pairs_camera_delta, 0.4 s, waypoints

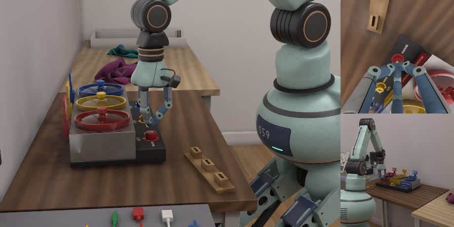R -45 16 1111, 0 95 32, -99 4 -13, 0, tips 0 -6 146, 6 3 146, -4 3 147. Base. Camera 456, 0 -95 -32

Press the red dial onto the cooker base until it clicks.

position x=+26 y=-53 z=-14 grip=+49 thumb thumb_x=+0 thumb_y=-25 thumb_z=+0 index index_x=+24 index_y=+14 index_z=+0 middle middle_x=-25 middle_y=+14 middle_z=+0 | base forward=+0 left=+0 turn_left=+0.0
